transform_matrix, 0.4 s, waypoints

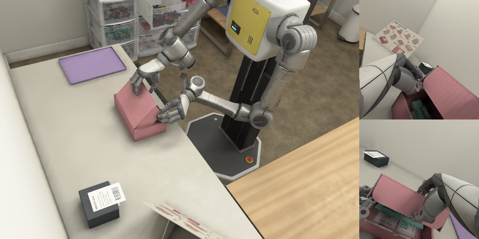R 596 -22 154, 27 10 -96, 96 -8 26, 53, tips 13 14 134, 24 82 135, 6 84 135, -11 84 131. L 582 104 115, 93 -17 -33, -23 -96 -15, 0, tips 17 -41 134, 25 -58 136, 7 -56 135, -11 -49 130. Base. Camera 1047 842 1095, -41 -52 -75, -86 50 11
right matrix: 0.050 0.962 0.267 0.596 0.991 -0.080 0.103 -0.022 0.121 0.260 -0.958 0.154; gripper: 0.053; thumb: 0.013 0.014 0.134; index: 0.024 0.082 0.135; middle: 0.006 0.084 0.135; ring: -0.011 0.084 0.131
left matrix: 0.287 -0.230 0.930 0.582 -0.219 -0.961 -0.170 0.104 0.933 -0.154 -0.326 0.115; gripper: 0.000; thumb: 0.017 -0.041 0.134; index: 0.025 -0.058 0.136; middle: 0.007 -0.056 0.135; ring: -0.011 -0.049 0.130
base: 0.000 0.000 0.000

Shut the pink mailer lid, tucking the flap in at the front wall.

right matrix: 0.053 0.949 0.310 0.598 0.991 -0.089 0.101 -0.022 0.124 0.302 -0.945 0.153; gripper: 0.036; thumb: 0.012 0.021 0.134; index: 0.024 0.078 0.135; middle: 0.006 0.079 0.134; ring: -0.011 0.083 0.131
left matrix: 0.286 -0.235 0.929 0.582 -0.223 -0.959 -0.174 0.103 0.932 -0.158 -0.327 0.115; gripper: 0.003; thumb: 0.017 -0.039 0.133; index: 0.025 -0.061 0.135; middle: 0.007 -0.059 0.134; ring: -0.011 -0.053 0.130
